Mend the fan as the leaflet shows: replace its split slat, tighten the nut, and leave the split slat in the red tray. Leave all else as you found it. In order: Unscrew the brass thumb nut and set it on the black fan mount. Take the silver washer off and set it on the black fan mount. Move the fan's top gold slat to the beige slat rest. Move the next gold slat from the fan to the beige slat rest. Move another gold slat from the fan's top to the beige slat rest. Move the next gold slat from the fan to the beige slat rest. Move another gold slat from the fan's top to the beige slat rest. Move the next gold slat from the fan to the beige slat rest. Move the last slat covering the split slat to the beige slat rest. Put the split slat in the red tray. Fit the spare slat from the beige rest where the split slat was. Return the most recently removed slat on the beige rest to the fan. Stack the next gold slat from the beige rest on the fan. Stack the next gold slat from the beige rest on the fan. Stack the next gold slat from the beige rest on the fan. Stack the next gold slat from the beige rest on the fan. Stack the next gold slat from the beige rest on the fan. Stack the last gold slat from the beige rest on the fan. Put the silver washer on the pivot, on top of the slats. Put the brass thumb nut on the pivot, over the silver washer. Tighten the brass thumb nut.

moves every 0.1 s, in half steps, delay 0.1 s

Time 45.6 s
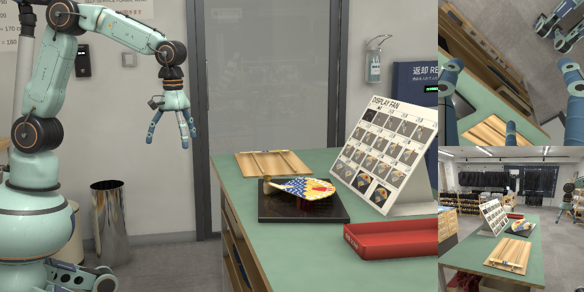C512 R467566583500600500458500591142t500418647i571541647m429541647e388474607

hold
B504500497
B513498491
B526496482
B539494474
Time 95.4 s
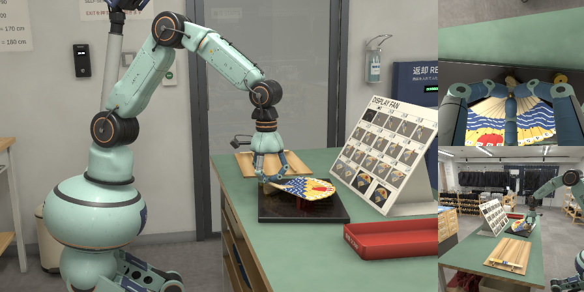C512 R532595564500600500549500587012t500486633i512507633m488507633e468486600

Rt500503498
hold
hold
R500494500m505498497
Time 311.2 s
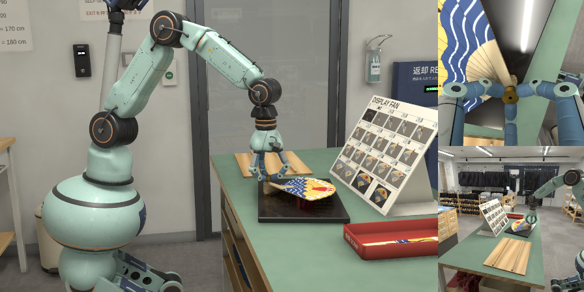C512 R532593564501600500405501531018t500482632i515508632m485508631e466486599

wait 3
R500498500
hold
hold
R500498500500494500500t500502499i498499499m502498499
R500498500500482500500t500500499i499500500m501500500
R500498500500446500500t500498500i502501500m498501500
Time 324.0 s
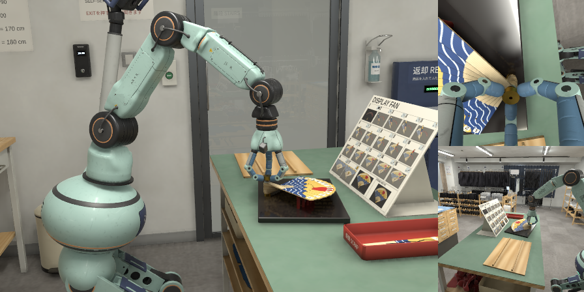C512 R533594564500600500425500566020t500481632i516509632m485509632e467486599

R500500500500546500500t500506497i492496495m507496496
R500498500500588500500t500504498i494497497m505497497
R501498502500606500500
R501498502500610500500t500505498i493496497m506496497
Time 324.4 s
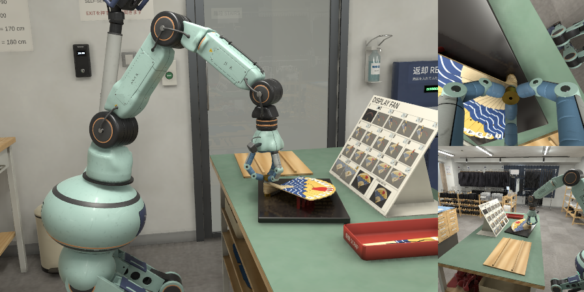C512 R533594564500600500471500596019t500482632i515508632m485509631e467486599

R503500501500610500500i492496495m507496496
R502500499500610500500t500506497
R502498499502610499500i492496495
R502498499502610499500
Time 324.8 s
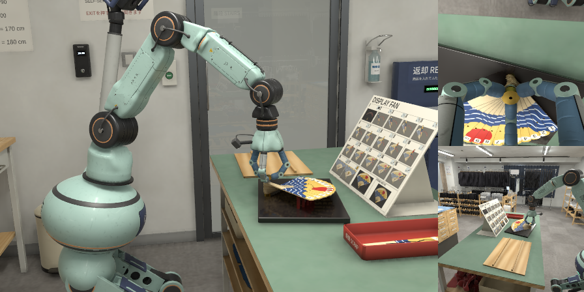C512 R533594564500600500543500590018t500482632i515508632m486508632e467486599

R502500499500610500500
R502500499500610500500
R502498499500612500500
R502498499500612500500
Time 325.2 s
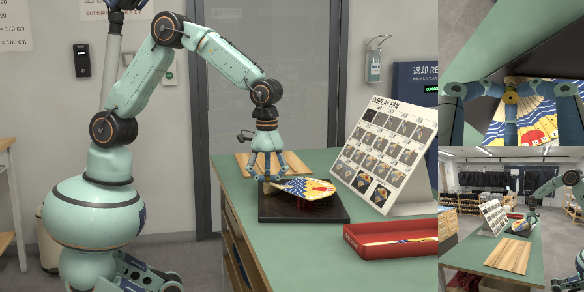C512 R533594564500600500596500529018t500482632i515508632m486508632e467486599

R502500499500610500500
R502500499500610500500
R502498499502612499500
R501498497502610499500
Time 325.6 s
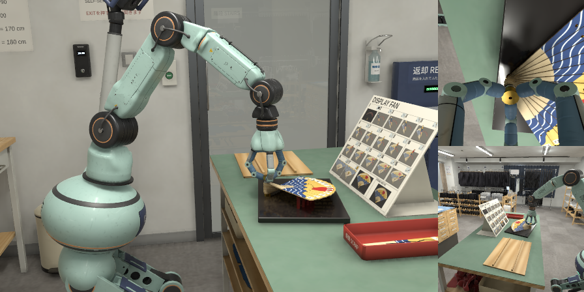C512 R533594564500600500580500440018t500482632i515508632m485508632e467486599

R499500498500610500500
R499500498500610500500
R500498500500610500500
R500498500500612500500
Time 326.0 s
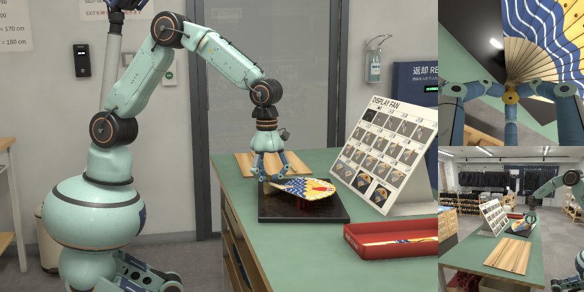C512 R533594563500600500519500402018t500482632i515508632m485508632e467486599

R500500500500612500500
R499498498500610500500
R500498500500610500500
R500500500500610500500
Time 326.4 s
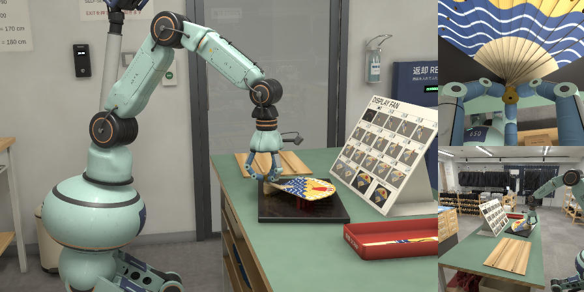C512 R533594564500600500432500427018t500482632i515508632m485508632e467486599

R500498500500610500500
R500498500500610500500i493495495m506495495
R500500500500610500500
R500498500500602500500
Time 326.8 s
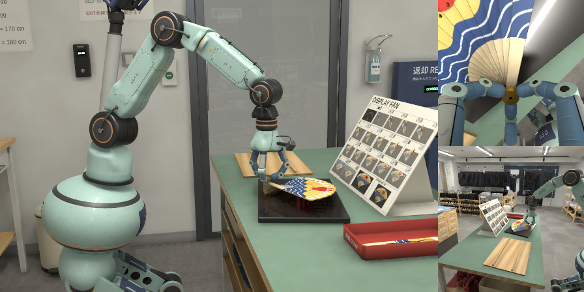C512 R533594564500600500400500492018t500482632i515508632m485508632e467486599

R500498500500562500500
R500498500500522500500
Rt500505497i495496497m506496497
Rt500504497i496496497m504497497
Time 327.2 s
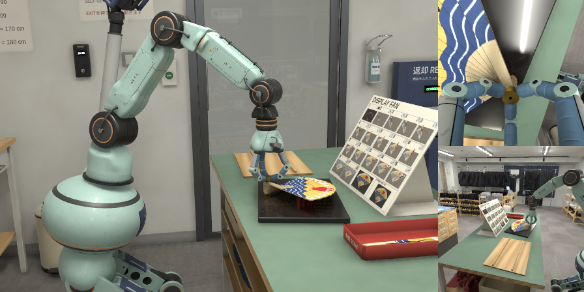C512 R533594564500600500405500530019t500482632i515508632m485508632e467486599

hold
hold
Rm505497497
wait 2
R500498500500494500500t500502499i498498499m502498499
R500498500500482500500t500500501i499500500m500499500
R500498500500450500500t500498500i502501500m498501500
R500498500500416500500t500496500i504502500m497502500
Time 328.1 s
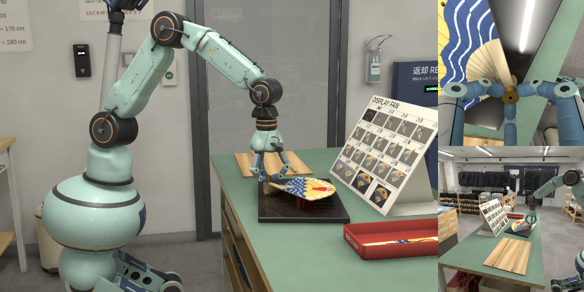C512 R533594564500600500401500512021t500481633i516509633m483508633e467486599

R500500500500400500500t500496499
R499500498500400500500m498502500
R499500498500398500500t500499500i502501500
R500500500500398500500
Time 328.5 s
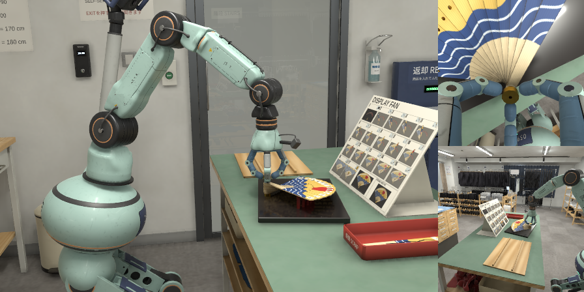C512 R533593563500600500414500448028t500477632i519511633m481510632e467486599

R500500500500396500500m499501500
R502500499500398500500
R502500499500398500500
R500500500500400500500
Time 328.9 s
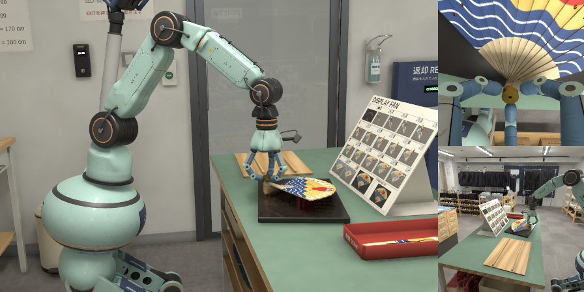C512 R533593563500600500476500403030t500477632i520511633m480511632e467486599

R500500500500398500500
R502500499500398500500
R502500499500398500500
R500500500500406500500
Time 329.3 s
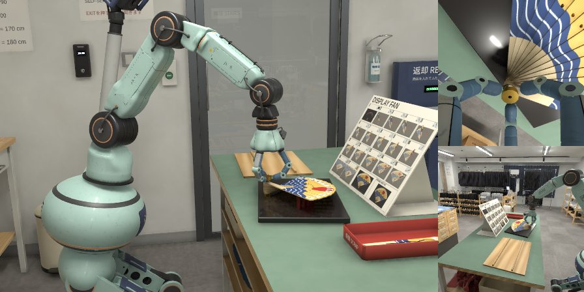C512 R533593563500600500558500419030t500477632i520511633m480511633e467486599

R500500500500440500500
hold
hold
R500500500500500500500
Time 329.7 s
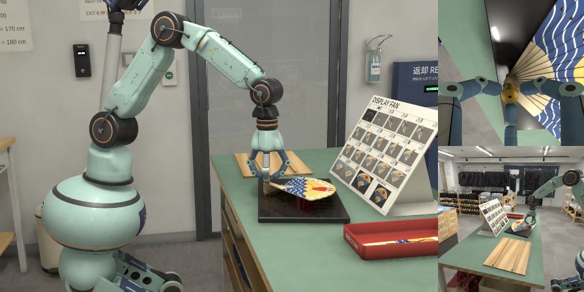C512 R533593563500600500578500437030t500477632i520511633m480511633e467486599

hold
Rt500505500i495498499m504498500
hold
Ri495498500m504498500
Rt500498500i496498500m504498500
Rt500499500i500499500m501500500
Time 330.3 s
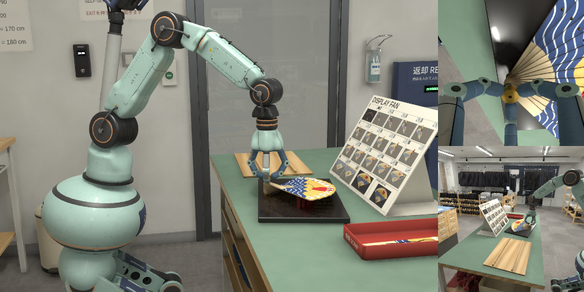C512 R533593563500600500578500437021t500480633i515509633m484509633e467486599

Rt500504497i495496496m506497496
Rt500510494i489493491m511494491
Rt500512493i485492489m515492489
R500500500500504500500t500509495i488494492m511494492
R500498500500530500500t500507497i491495494m508495495
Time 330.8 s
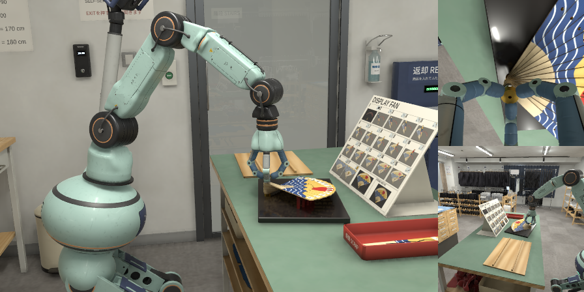C512 R533594563500600500577500436018t500482631i514508631m486508631e467486599

R500498500500558500500
R500500500500570500500
R500500500500574500500t500508495i489494493m510494493
R500500500500572500500t500509495i488493492m512493492
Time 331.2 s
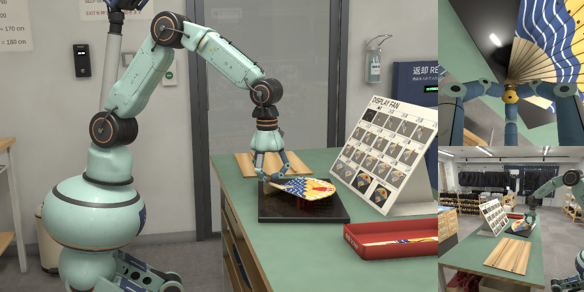C512 R533594563500600500544500410018t500482632i514508631m486508631e467486599

R500500500500574500500t500510493i487492490m513492490
R498498501500574500500
R498498501500574500500t500510494
R500498500500572500500
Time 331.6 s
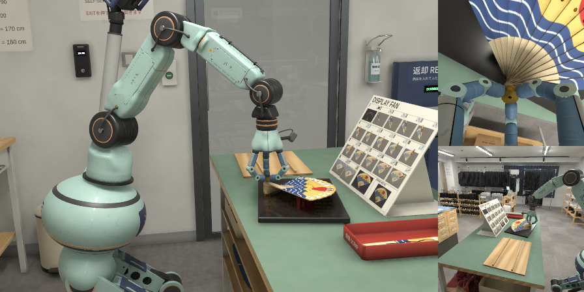C512 R533594563500600500484500401018t500482631i514508631m486508631e467486599

R501498502500572500500
R501498502500572500500
R499498503500574500500
R499498503500574500500
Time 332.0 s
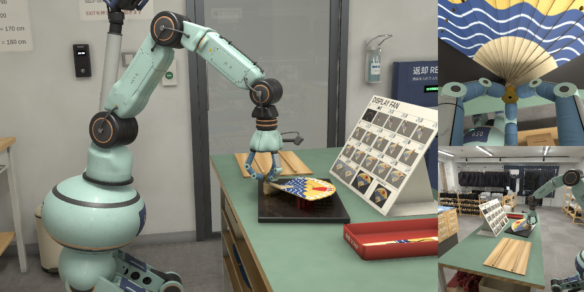C512 R533594563500600500440500420018t500482632i514508631m486508631e467486599

R501498502500572500500
R501498502500572500500
R501498502499574498500
R501498502501574497500i485494490
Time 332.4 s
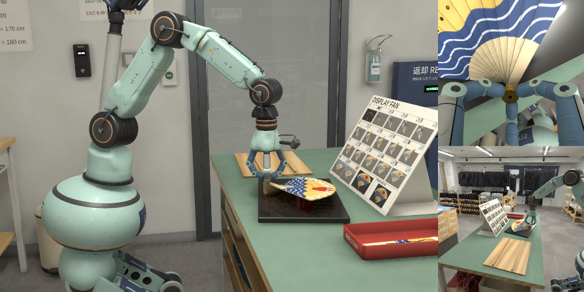C512 R532594564500600500404500471018t500482632i515507631m487510631e467486599

R500498500502572499500
R500500500500572500500
R500500500500568500500t500510493i483497489m510487490
R501498502500542500500
